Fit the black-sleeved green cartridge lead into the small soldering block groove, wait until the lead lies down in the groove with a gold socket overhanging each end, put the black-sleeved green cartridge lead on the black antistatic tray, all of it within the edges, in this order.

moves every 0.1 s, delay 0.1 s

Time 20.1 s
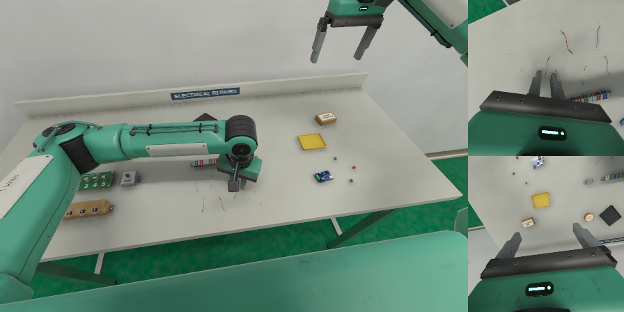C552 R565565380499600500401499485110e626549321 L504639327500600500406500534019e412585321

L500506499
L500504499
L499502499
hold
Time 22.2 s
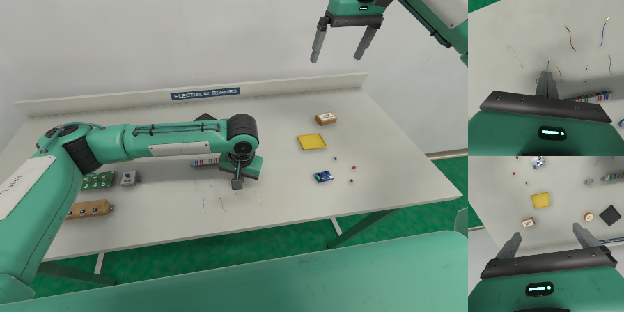C552 R565564380499600500401499485110e627549321 L506635330500600500404500528001e414583322

L512487529500486500500
L514493533500485500500
L513497532500485500500e519494505
L510499531500486500500
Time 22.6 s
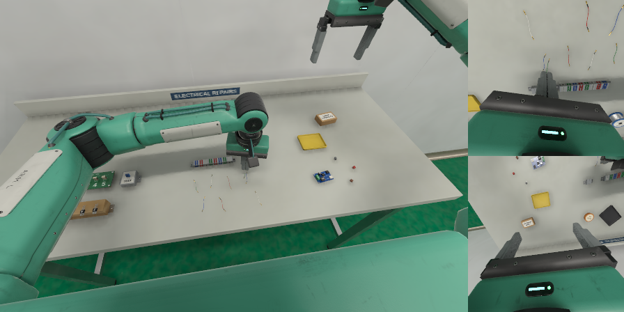C552 R565565380499600500401499485110e626549321 L512631345500600499400500504001e422581324

L507500528501487500500
L504501524501488499500
L501501518501492499500
L499501514501496500500
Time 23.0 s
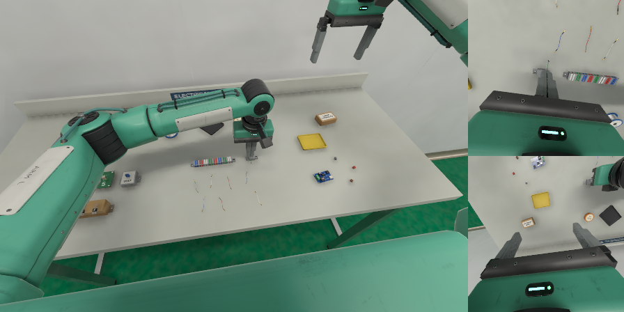C552 R565565380499600500401499485110e626549321 L514631356500600500401500488001e427580325

L499501510
L499500505
L499500502
hold
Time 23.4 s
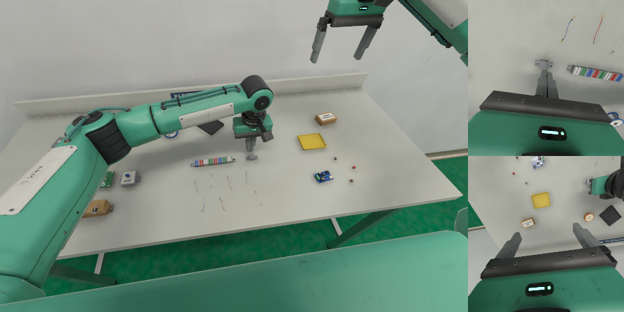C552 R565565380499600500401499485110e626549321 L514632360500600500401500486001e428580325

L499499499
hold
hold
hold
